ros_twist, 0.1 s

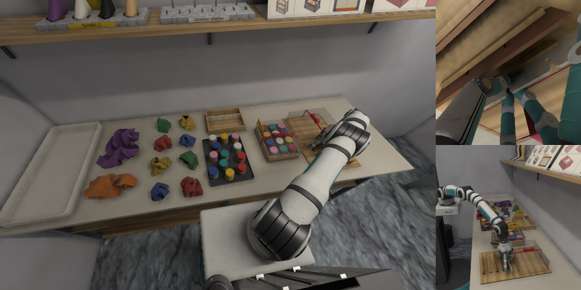R 526 -593 41, 17 0 -98, 98 2 17, 4, tips 0 -9 148, 111 -36 131, 6 8 149, -7 9 148, -111 -36 131. Base. Camera 15 171 854, 58 -9 -81, -16 -99 0

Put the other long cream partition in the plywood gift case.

twist: {linear: {x: 0.001, y: 0.003, z: 0.019}, angular: {x: 0.00, y: 0.00, z: 0.00}}
gripper: {position: 0.000}
thumb: {thumb_x: 0.000, thumb_y: 0.066, thumb_z: -0.025}
index: {index_x: -0.010, index_y: 0.006, index_z: 0.010}
middle: {middle_x: -0.013, middle_y: -0.005, middle_z: -0.052}
ring: {ring_x: 0.002, ring_y: 0.006, ring_z: -0.043}
little: {little_x: 0.010, little_y: 0.005, little_z: 0.009}
cmd_vel: {linear: {x: 0.000, y: 0.000}, angular: {z: 0.00}}
